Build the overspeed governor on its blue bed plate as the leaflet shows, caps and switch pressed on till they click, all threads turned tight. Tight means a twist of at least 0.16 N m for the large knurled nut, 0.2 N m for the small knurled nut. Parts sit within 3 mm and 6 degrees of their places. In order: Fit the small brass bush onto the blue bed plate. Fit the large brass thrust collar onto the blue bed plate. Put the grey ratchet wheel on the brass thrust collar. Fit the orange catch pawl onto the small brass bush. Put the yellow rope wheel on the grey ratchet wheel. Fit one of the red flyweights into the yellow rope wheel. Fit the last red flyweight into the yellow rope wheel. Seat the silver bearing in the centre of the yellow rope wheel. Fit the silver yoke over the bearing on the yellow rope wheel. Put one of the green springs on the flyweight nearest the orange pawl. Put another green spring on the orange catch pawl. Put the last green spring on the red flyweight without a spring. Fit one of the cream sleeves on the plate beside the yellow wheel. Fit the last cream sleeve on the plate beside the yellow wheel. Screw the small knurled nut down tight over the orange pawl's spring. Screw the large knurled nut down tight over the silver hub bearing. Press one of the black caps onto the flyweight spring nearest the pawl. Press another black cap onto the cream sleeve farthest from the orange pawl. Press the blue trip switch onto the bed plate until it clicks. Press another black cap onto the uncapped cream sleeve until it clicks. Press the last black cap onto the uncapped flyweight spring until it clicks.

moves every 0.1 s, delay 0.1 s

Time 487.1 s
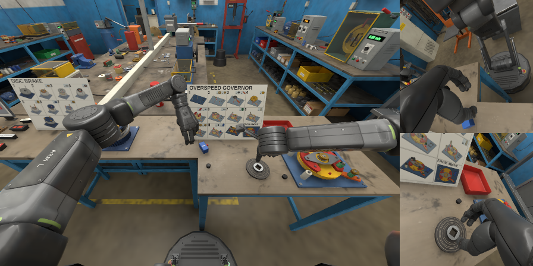C546 R563618330500600500565500576031t515524624i524570626m506570625r490540566l479539560e616542287 L483610349500600500452500588039t515480624i524426625m506426625r490460566l479461560e429561311 E500545

hold
hold
hold
hold
hold
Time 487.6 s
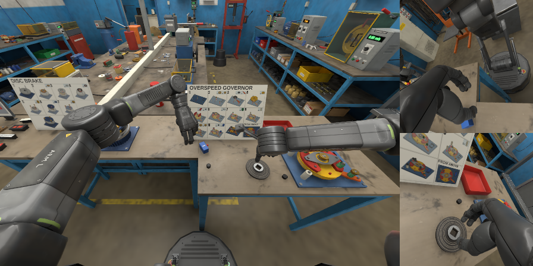C546 R563617330500600500565500576031t515524624i524570626m506570625r490540566l479539560e617542288 L483610348500600500452500588039t515480624i524426625m506426625r490460566l479461560e430561311 E500545

hold
R513499495500494500500t500499500 L490484500500495500500m500501500
R529500490500486500500 L478472501500489500500t500495500i500502500m500502500
R545506485500475500500 L459472502500481500500t500498500
R552515482500467500500 L443483503500476500500t500497500e445494481
